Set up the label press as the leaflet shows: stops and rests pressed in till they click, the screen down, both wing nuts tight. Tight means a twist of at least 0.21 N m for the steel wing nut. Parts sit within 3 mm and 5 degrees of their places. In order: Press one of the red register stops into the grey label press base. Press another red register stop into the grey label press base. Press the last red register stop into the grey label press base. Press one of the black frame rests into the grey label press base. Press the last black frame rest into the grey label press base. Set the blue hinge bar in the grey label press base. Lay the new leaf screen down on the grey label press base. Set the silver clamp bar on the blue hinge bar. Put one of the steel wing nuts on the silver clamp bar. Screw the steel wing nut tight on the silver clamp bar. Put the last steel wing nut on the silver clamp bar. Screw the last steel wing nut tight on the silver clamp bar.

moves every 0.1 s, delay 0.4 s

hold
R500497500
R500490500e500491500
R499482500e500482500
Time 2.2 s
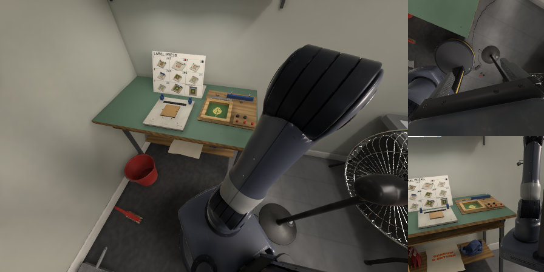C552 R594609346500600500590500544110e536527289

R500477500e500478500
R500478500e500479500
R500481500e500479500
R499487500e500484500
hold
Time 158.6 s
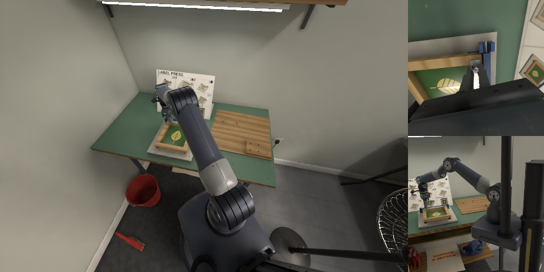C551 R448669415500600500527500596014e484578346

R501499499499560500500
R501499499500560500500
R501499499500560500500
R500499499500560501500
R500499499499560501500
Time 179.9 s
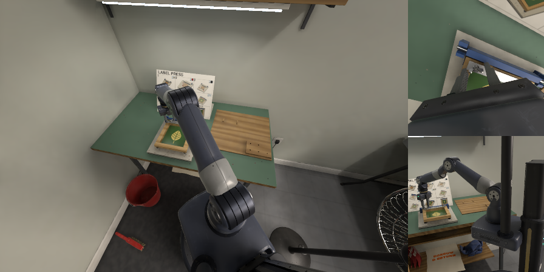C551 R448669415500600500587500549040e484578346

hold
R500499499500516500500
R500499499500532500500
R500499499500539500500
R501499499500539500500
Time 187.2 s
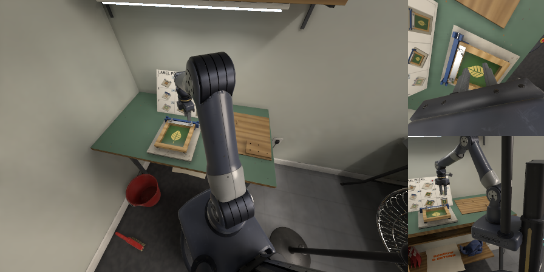C551 R481642393500600500546500411032e506543322

done
